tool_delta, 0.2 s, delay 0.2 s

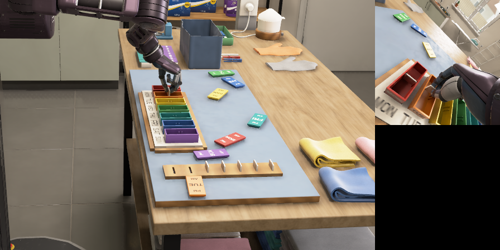R -21 694 1824, 0 100 0, 99 0 14, 0, tips 12 33 104, 20 46 105, 5 46 105, -8 35 50, -18 34 45. Base. Camera 773, 2 41 91, 100 -5 0

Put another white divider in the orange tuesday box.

R500500521500500500499t500506498i499496500m500497499r500500500l500500500 B500500500
